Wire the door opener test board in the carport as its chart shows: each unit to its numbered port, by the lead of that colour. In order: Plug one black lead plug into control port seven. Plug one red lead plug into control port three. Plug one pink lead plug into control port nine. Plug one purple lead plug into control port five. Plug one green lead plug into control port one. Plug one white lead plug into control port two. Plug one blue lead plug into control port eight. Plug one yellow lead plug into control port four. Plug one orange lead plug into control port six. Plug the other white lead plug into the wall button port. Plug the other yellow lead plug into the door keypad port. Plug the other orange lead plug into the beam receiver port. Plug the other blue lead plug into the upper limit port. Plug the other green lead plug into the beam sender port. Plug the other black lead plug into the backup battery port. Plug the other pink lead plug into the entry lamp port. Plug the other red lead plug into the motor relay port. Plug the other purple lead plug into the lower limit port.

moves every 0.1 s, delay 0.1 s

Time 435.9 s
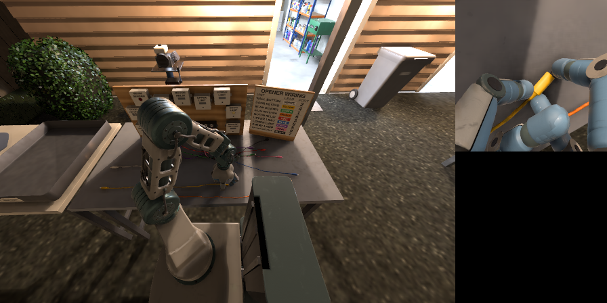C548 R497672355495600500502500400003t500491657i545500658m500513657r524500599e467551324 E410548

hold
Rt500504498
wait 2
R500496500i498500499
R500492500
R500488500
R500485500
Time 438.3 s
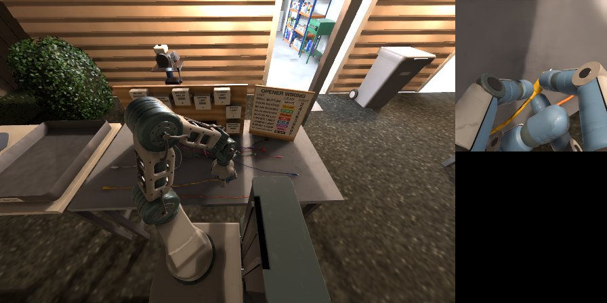C548 R497665355495600500502500400003t500491657i525500656m500512657r524500599e463549321 E410548

Ri498500502
Ri496500501
Ri495500501
Ri497500501
Ri498500500
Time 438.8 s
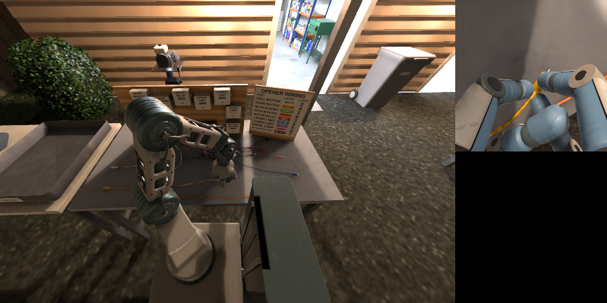C548 R497665355495600500502500400003t500491657i523500658m500513657r524500599e463549321 E410548

Ri500500499
hold
hold
hold
R500495500500498499500
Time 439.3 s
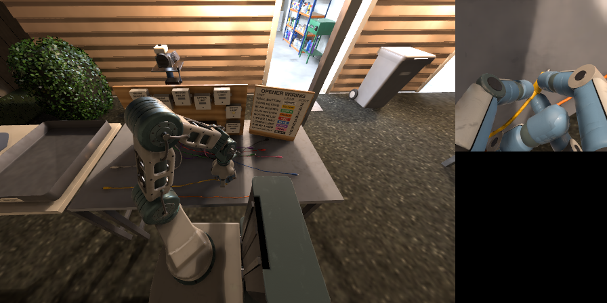C548 R497665355495600500502500400003t500491657i523500658m500513657r524500599e463549321 E410548

R500488500500495498500
R499478501501491496500
R497471503501488494500
R488471511501484492500
R478476519502480490500
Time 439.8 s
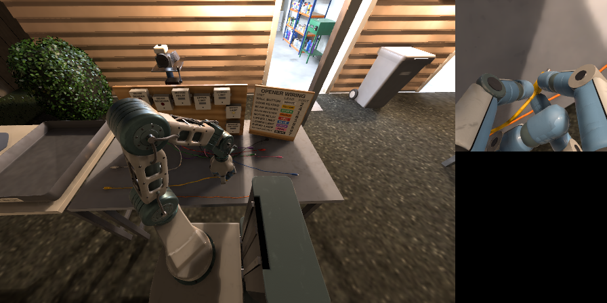C548 R497656356501600501514500401003t500491657i523500658m500513657r524500599e456547315 E410548

R471484525503479490500
R468490527503480491500i502500499
R468492528504481492500
R468493528505481492500i503500499
R467493528505481493500
